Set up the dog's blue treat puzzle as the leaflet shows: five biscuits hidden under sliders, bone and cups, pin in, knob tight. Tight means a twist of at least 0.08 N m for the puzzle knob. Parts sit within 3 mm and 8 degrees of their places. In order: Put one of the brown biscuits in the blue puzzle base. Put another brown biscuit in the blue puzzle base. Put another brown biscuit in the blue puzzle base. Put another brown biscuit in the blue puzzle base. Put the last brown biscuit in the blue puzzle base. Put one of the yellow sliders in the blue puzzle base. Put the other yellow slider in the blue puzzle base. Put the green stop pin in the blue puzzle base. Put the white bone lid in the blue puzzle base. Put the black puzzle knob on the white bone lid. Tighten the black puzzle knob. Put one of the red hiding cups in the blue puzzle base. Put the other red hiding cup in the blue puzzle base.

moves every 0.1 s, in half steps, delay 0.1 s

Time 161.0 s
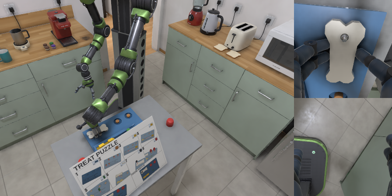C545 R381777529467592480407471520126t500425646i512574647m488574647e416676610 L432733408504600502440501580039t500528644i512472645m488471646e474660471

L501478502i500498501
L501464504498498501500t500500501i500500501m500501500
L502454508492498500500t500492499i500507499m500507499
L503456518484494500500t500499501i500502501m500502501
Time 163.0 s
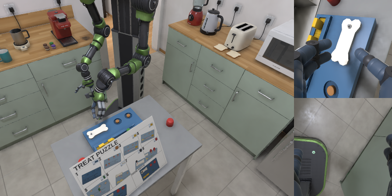C545 R381777530467592480407471520126t500425646i512574647m488574647e416676610 L434717424494565424434555552036t500527646i512474647m488474647e498684527

L506510486480544489500
L506510486482544488500
L508510485485544490500
L513508488485546490500
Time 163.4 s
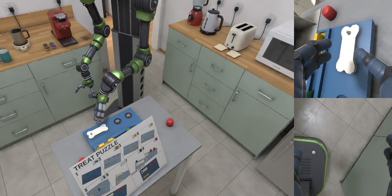C545 R381777529467592480407471520126t500425646i512574647m488574647e416676610 L435718421480558421450563559036t500527646i512474647m488474647e499684529

L518508489487546491500
L521506492487546491500
L523504492485546492500
L526504495486546494500
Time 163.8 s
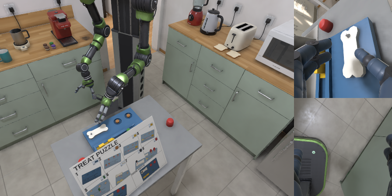C545 R381777529467592480407471520126t500425646i512574647m488574647e416676610 L437720419460553425473572564036t500527646i512474647m488474647e499684528

L530504496488546493500
L533502499488546493500
L535500500488546493500
L538500502490548494500
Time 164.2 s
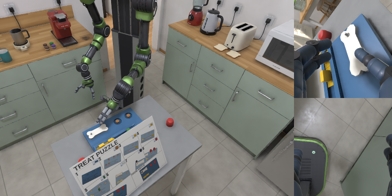C545 R381777529467592480407471520126t500425646i512574647m488574647e416676610 L441720418445549433491577564036t500527646i512474647m488474647e498684527

L540498501490548494500
L544498502490548494500
L544500502490546494500
L548498501492546492500
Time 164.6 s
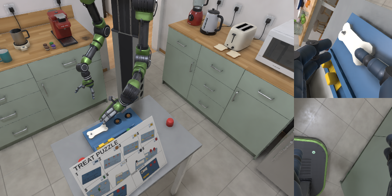C545 R381777529467592480407471520126t500425646i512574647m488574647e416676610 L447720419429547448510580559036t500527646i512474647m488474647e498684523

L550498500491546490500
L554498499490546486500
L556500499491546484500
L558498498492544479500
